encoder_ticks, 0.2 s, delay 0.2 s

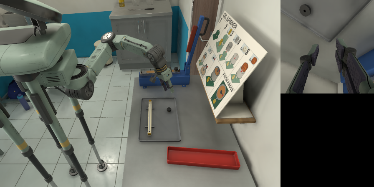R joints -70 105 77 119 -94 -85 -82, 699 64 106, 30 5 -95, -49 86 -11, 36. Torso joints 609. Base. Camera 554 -779 778, -2 77 -63, 100 -4 -8
1253,3243,2929,3404,978,1083,1111,36,609,0,0,2048

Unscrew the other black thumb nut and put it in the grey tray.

1210,3240,2914,3380,981,1073,1374,36,609,0,0,2048
